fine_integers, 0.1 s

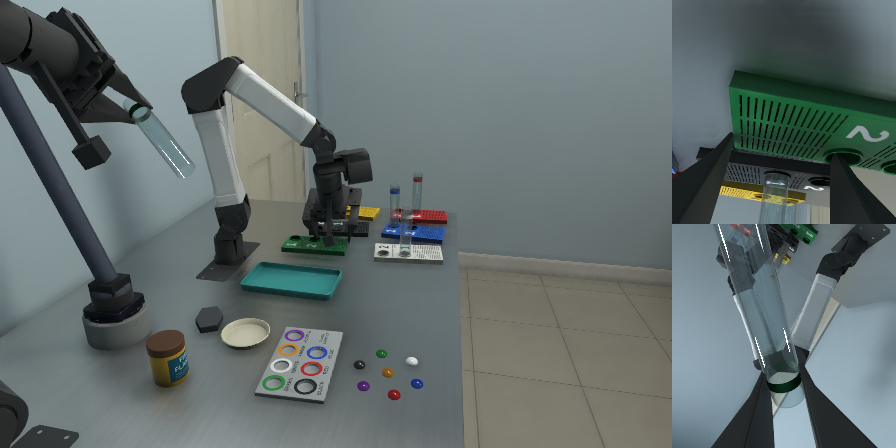R 141 -52 378, 4 92 -40, -70 -26 -66, 24. L 269 419 22, -3 54 -84, -100 -5 1, 75. Camera 509 -555 453, -22 90 -37, 97 23 -1
14080,-5240,37779,-18484,7928,4597,2429,26864,41911,2245,-19499,18629,5769,7500

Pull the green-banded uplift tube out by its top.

14708,-5993,38216,-17312,10036,5200,1959,27023,41705,4959,-19385,18808,5681,7497
